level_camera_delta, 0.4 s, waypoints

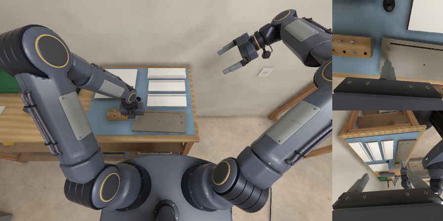R 252 432 500, -71 71 0, 0 0 -100, 110. L -164 685 349, 0 100 0, 100 0 0, 0. Base. Head 0 60. Camera 746, 0 87 50, 100 0 0

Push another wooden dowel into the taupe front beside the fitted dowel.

R500500500 L502518500500500500501 B500500500
